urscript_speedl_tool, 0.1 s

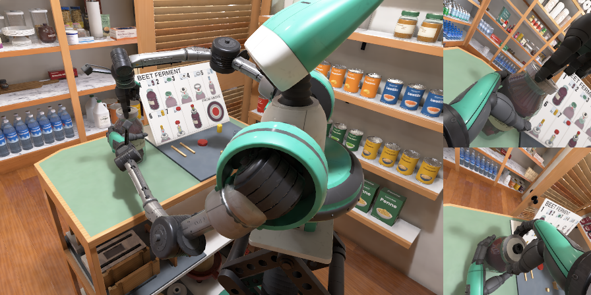R -318 438 982, 0 100 0, -20 0 98, 72, tips 8 0 124, 26 85 126, 8 89 126, -10 43 56, -22 42 51. L -307 529 982, 26 18 95, 96 1 -27, 96, tips 14 9 123, 21 -113 118, 4 -112 122, -12 -112 118, -28 -109 99. Base. Camera 652, 3 51 86, 100 -6 0

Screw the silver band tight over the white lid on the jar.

speedl(in_tool([-0.043, 0.010, -0.139, 0.00, 0.00, -0.11]), a=5) # right
rq_move(33) # right
set_thumb([0.021, -0.021, 0.000]) # right
set_index([-0.003, 0.062, -0.005]) # right
set_middle([-0.005, 0.049, -0.004]) # right
set_ring([0.001, -0.008, 0.022]) # right
set_little([-0.007, -0.006, 0.017]) # right
speedl(in_tool([0.000, 0.000, 0.000, 0.00, 0.00, 0.00]), a=5) # left
rq_move(0) # left
set_thumb([0.000, 0.000, 0.000]) # left
set_index([0.000, 0.000, 0.000]) # left
set_middle([0.000, 0.000, 0.000]) # left
set_ring([0.000, 0.000, 0.000]) # left
set_little([0.000, 0.000, 0.000]) # left
set_base([0.000, 0.000, 0.00])
